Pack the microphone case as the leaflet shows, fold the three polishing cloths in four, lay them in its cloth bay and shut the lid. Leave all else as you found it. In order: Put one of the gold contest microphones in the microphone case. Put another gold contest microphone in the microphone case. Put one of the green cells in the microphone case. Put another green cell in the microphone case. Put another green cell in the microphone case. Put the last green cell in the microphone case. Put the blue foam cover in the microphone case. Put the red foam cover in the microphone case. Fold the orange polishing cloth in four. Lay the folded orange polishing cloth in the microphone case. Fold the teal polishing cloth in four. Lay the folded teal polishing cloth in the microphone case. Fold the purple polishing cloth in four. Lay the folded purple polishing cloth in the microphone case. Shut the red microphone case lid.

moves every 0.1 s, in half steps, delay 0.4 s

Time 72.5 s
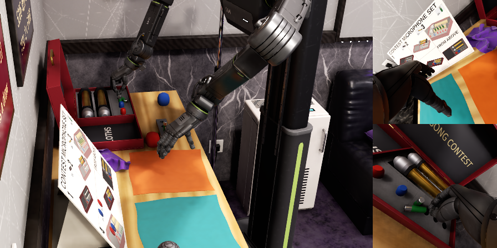C528 R434716715500600500402500478000t513535603i519544605m505542604r492534551l482533546e488609745 L497685553500600500592500540081t513510603i518411604m503410605r489410602l476412586e551590518

R503484498500488500500t500507498i499496499m499496499
R503476498500482500500t500503499i499498499m500498499r500500498l501500498
Ri499498499m500499499r500500498l500500498
R503490500500492500500
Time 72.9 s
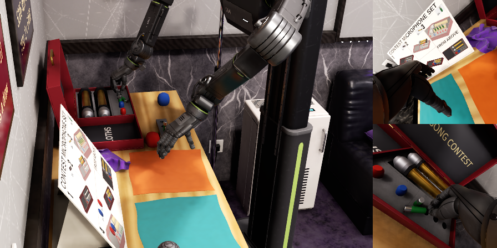C528 R434716715500600500402500478000t513535604i520542605m506542605r492534555l482533550e488609745 L497685553500600500592500540081t513510603i518411604m503410605r489410602l476412586e551590518

Rr500501498l500501499
hold
hold
Rt500502500i500502501m500498499
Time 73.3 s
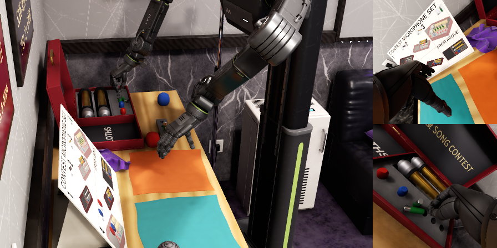C528 R434713715500600500404500471000t513535604i520542605m505541605r492534552l482533547e488607746 L497685553500600500592500540081t513510603i518411604m503410605r489410602l476412586e551590518

Rt499490502i501514503m499493491
Rt500476503i500530503m499490476r500500502l500500501
Rt498464500i494538499m499494465l500499502
Rt500469498m501501470l500499503
Rt500475496i495520496m502505482r500500502
Ri497509497
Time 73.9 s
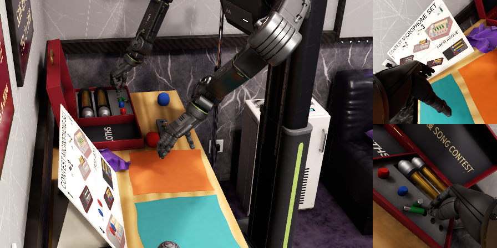C528 R434713715500600500405500470000t513533605i521546607m505539603r492535551l482534546e488606746 L497685553500600500592500540081t513510603i518411604m503410605r489410602l476412586e551590518

Ri498505498r500500502l500500501
Rm500501499
Rt500501500i499498500r500499501
R503496498500494500500t500504501i499496500
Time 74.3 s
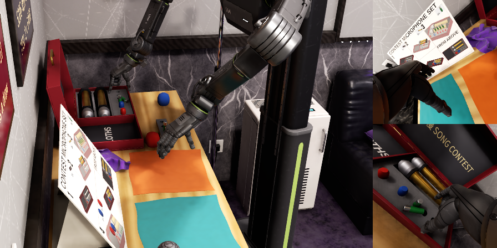C528 R434713715500600500405500470050t512497605i515584606m505535565r492534553l482533549e488606746 L497685553500600500592500540081t513510603i518411604m503410605r489410602l476412586e551590518

R505494497500484500500t500507501i499496500
R507492495500474500500t500511501i500493499
R507492493500470500500t500506501i500499500
R507492493500470500500t500506501i500499500m500500499r500500499
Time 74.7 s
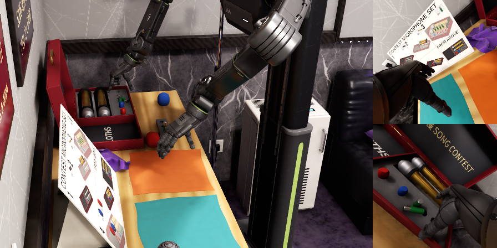C528 R434713715500600500405500470057t512490603i513583606m505537562r492534555l482533550e488606746 L497685553500600500592500540081t513510603i518411604m503410605r489410602l476412586e551590518

R507492493500470500500t500502500i500504499m499500500r500501500
R507492493500470500500t500507500i500496499m500500501
R507490493498470501500t500508499i500493499m500500501r500500501
R507494495498478501500t500509499i500491499
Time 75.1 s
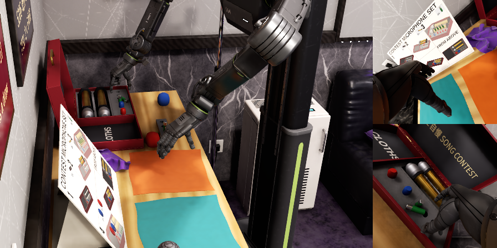C528 R435712714500600500410500456045t513500605i513577606m505537562r492534555l482533550e489606747 L497685553500600500592500540081t513510603i518411604m503410605r489410602l476412586e551590518

R506502498500488500500t500509500i500490500
R504508499t500509500i500489500
R502510499t500510500i500489500
R502510499t501504499i501495499m500500499r500500499
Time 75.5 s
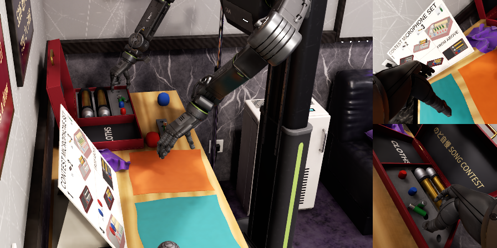C528 R436711712500600500420500440034t513508605i512572606m505537563r492534555l482533550e492607748 L497685553500600500592500540081t513510603i518411604m503410605r489410602l476412586e551590518

R502510499t500498500i500499500r500500499
R504510499t500502500i500498500r499500500
R503508500t500505499i500494499r499500500
R504506499t499500500i500499500r500500501
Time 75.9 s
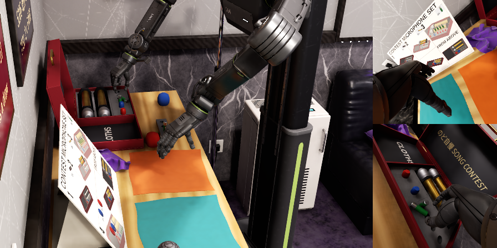C528 R436712712500600500422500438017t513518605i513560605m505537563r492534556l482533550e493610749 L497685553500600500592500540081t513510603i518411604m503410605r489410602l476412586e551590518

Rt500501500i500499500
R502500499t501507499i501494499m500500499r500500499l501500499
Rt500501500i499500500m500500501r500500499l501500500
Ri499502500m500500501r500501500
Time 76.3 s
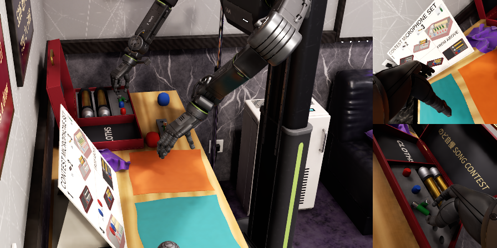C528 R436714712500600500422500438013t513521604i513556605m505537562r491534555l482533550e494612748 L497685553500600500592500540081t513510603i518411604m503410605r489410602l476412586e551590518

Rr500500501l500500501
hold
hold
R503502500
